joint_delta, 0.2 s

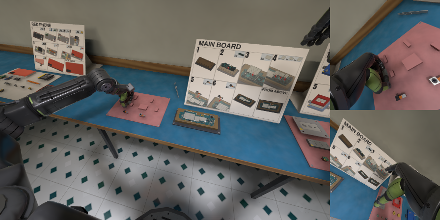R joints 113 42 -67 81 -102 101 -145, 534 -253 326, 0 0 -100, 100 0 0, 96, tips 15 -12 123, 21 106 124, 4 106 125, -13 107 122, -28 104 102. L joints 67 66 -67 103 59 -64 39, 535 338 0, 0 0 -100, -100 0 0, 10, tips 17 -28 106, 18 -64 107, 7 -43 74, -10 -40 65, -22 -39 59. Torso joints 229. Base. Head 16 44. Camera 101 23 442, 69 20 -70, 27 -96 0

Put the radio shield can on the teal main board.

R500500500501500500500500 L507501505502506490497496t500497499i500503499m500500498r500500498l501500498 B500500500
